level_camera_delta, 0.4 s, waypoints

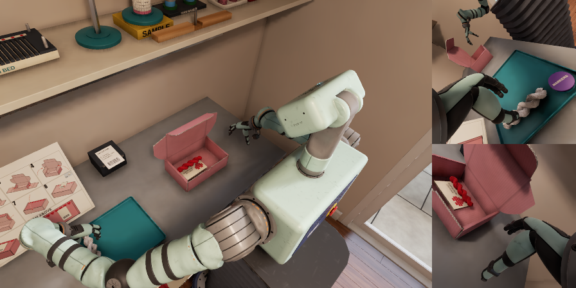R 201 885 869, 0 100 0, -82 0 58, 81, tips 13 -11 103, 18 89 104, 3 90 105. L -336 935 375, 0 100 0, -74 0 -67, 43, tips 13 -12 105, 18 -67 106, 3 -67 105. Base. Camera 1017, 8 73 68, 99 -10 0

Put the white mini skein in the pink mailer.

R500500500t500500500i500501500m500499500 L500556500500501500508t500504500i500496500m500495500 B500500500
